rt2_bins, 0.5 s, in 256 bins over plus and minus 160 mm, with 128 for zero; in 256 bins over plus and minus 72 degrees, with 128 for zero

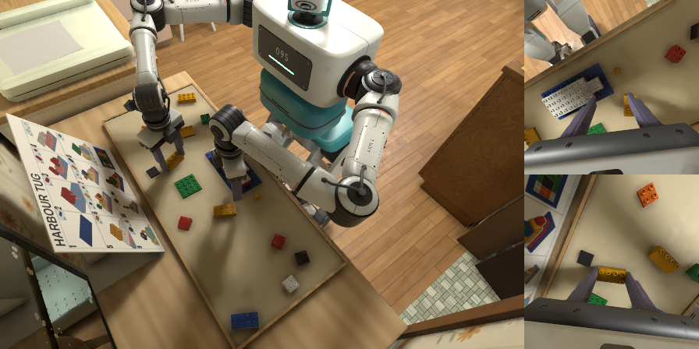R 487 -106 33, 1 0 -100, -96 -28 0, 63. L 406 113 77, 0 0 -100, 41 91 0, 74. Base. Camera 638 489 816, -36 -40 -84, -77 64 2

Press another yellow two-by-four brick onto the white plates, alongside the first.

0 128 129 139 128 128 128 150 150 138 127 128 129 196 109 128 128 128
